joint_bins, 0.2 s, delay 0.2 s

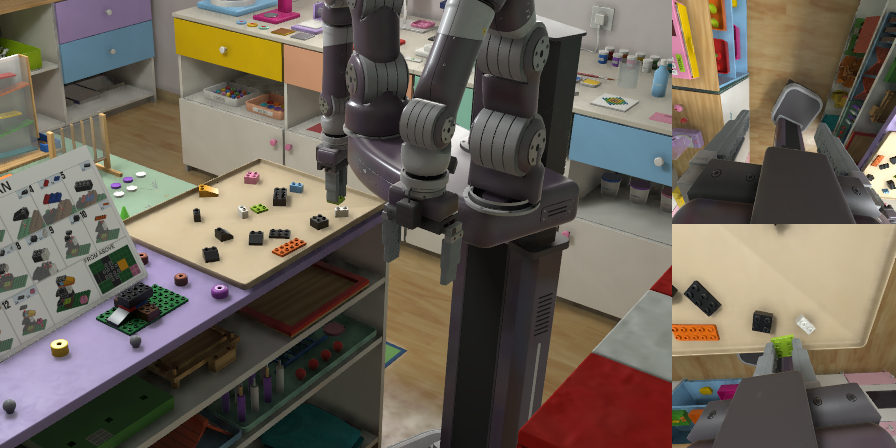R joints 103 9 75 94 -12 2 -29, 8 -412 841, -1 1 -100, -88 -48 0, 24. L joints 21 5 5 135 0 34 -3, 301 280 1075, 0 0 -100, 30 -95 0, 94. Torso joints 772. Base. Camera 1082 1265 1777, -48 -75 -45, -85 53 1

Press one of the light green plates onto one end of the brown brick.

80 134 115 144 151 119 156 36 127 128 128 128 128 129 129 255 127 128 128 128
